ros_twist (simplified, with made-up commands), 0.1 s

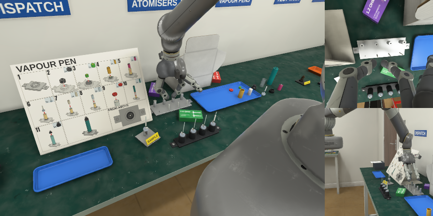R 574 -257 893, 2 -11 -99, -38 -92 9, 10, tips 0 -18 176, 30 125 157, 0 16 179, -30 124 157. Camera 111 259 1354, 55 -56 -61, -68 -73 6

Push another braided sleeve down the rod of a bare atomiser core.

twist: {linear: {x: 0.001, y: -0.007, z: -0.057}, angular: {x: 0.01, y: 0.12, z: 0.08}}
gripper: {position: 0.010}
thumb: {thumb_x: 0.000, thumb_y: 0.000, thumb_z: 0.000}
index: {index_x: 0.000, index_y: 0.000, index_z: 0.000}
middle: {middle_x: 0.000, middle_y: 0.000, middle_z: 0.000}
ring: {ring_x: 0.000, ring_y: 0.000, ring_z: 0.000}
